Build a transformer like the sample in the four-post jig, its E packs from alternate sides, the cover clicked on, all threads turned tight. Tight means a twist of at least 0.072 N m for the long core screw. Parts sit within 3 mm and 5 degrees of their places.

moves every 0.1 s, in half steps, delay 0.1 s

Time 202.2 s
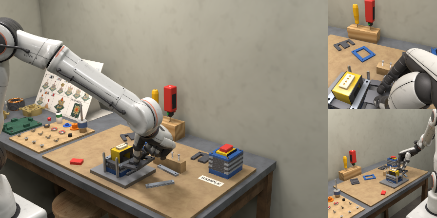C519 R477647560461586532565502576000t519553677i523581678m509564589r485561579l469560572e396540510

R486502510501518510500t504518494i503483494
R482502512499514509500t504517494
R485500512i503484494
R488500511
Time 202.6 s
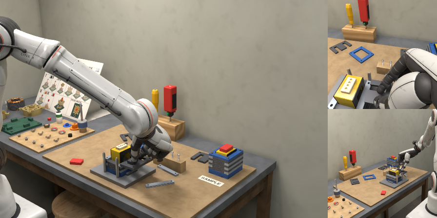C519 R475647562459584535572506569000t519553677i523581678m509564589r485561579l469560572e394539510

R488502511
R485502512
R481498514
R481496514t504516495i502485495
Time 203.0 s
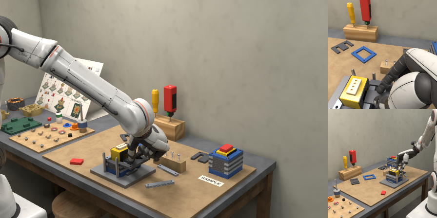C519 R473648565459584535572506569000t519553677i523581678m509564589r485561579l469560572e392539511

R481498514
R485498512
R490496508
hold
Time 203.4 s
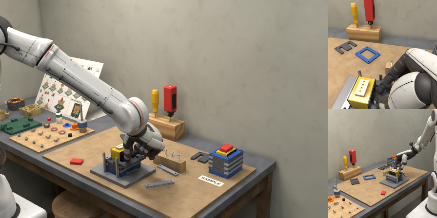C519 R469648568459584535572506569000t520553677i523581678m509564589r485561579l469560572e389538512

hold
R500498500502500501500
hold
R500500500
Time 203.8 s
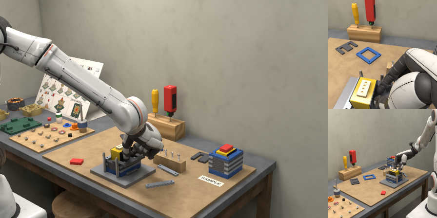C519 R469648569459584535572506569000t520553677i523581678m509564589r485561579l469560572e389538512

Rt503511496i501490496m500500503r500499502l501499502
Rt502501498i500499498m500499505r500497508l501498504
Rt502494500i499506500m499498513r500499509l501497510
Rt502493500i499507500m500499507r500498511l501498505
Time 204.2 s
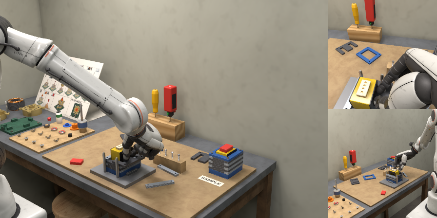C519 R469648569459584536572506569000t520552676i523581678m509564592r486559582l469559574e389538512

R498498499t501493501l500499503
Rt501494501i499502500m500500503l500500502
Rt501496501m499500503
R497498501m499500503r500500501l501500502
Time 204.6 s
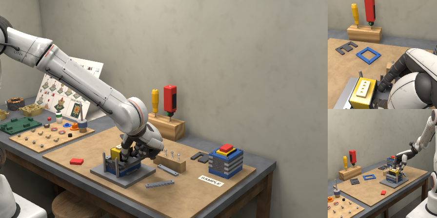C519 R469648568459584536572506569008t520545676i522588678m509562601r486557593l469556581e389538512

R497494501m500500503l501500502
R498488499501498498500t502498500
R513490484504492493500m500500502l500499502
R528496468508486491500t502500500
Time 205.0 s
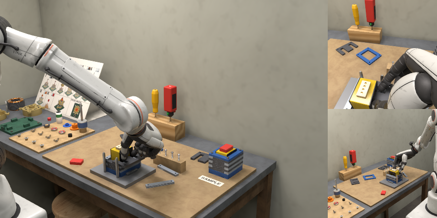C519 R469647568459584536571505570011t520543677i522588678m509562604r486557594l470556584e389538511

R537504462507488493500t500502500
R535512465l501500500
R521520478t499502500
R506524494
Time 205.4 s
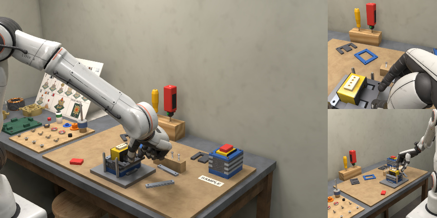C519 R476648561461585536566499575009t522545677i522588678m509562605r486557594l470555585e398541510

R491518506500500500500
R484506513
R486500510
hold
